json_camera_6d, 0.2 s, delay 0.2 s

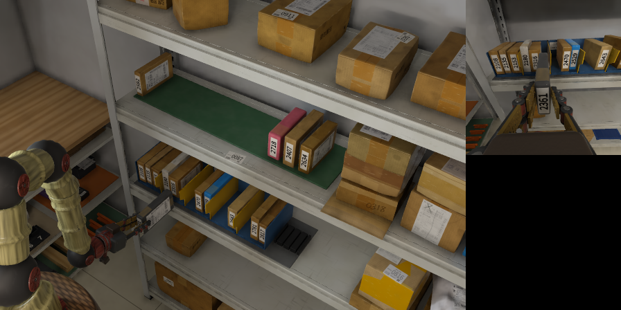R -321 235 1830, 53 -26 81, 82 38 -42, 29. Base. Camera 1483, 0 -75 -67
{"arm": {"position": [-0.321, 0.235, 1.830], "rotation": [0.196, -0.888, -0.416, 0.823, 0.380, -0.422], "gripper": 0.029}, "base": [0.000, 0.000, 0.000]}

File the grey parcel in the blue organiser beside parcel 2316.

{"arm": {"position": [-0.293, 0.219, 1.852], "rotation": [0.199, -0.888, -0.415, 0.818, 0.384, -0.428], "gripper": 0.000}, "base": [0.000, 0.000, 0.000]}
